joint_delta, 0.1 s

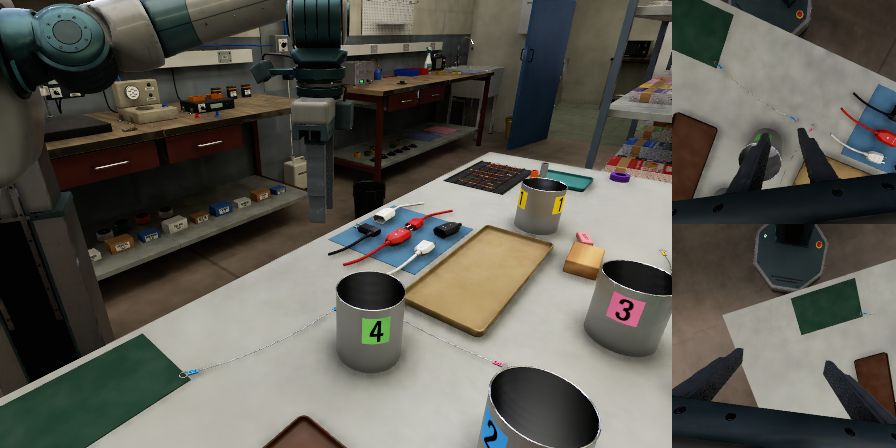R joints 105 13 -83 100 -74 97 -91, 521 27 1153, 0 0 -100, 0 100 0, 128. L joints 29 108 -35 124 -80 77 -99, 357 552 1028, 0 -1 -100, -84 54 0, 44. Torso joints 731. Base. Camera 893 352 1269, -83 35 -43, 39 92 -1

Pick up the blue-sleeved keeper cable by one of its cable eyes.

R500500500499500500499500 L476505380472439379713500 B500500500
